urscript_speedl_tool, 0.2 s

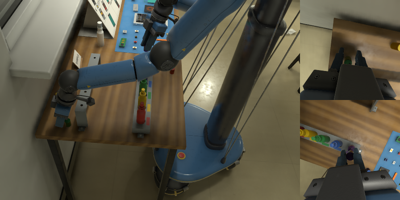R 41 704 946, -31 94 -16, -46 0 89, 21. L -275 860 653, -29 96 1, 3 0 100, 35. Base. Camera 891, 6 74 67, 100 -8 0

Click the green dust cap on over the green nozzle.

speedl(in_tool([0.000, 0.000, 0.000, 0.00, 0.00, 0.00]), a=5) # right
rq_move(255) # right
speedl(in_tool([-0.003, 0.001, 0.001, 0.00, 0.00, 0.00]), a=5) # left
rq_move(161) # left
set_base([0.000, 0.000, 0.00])
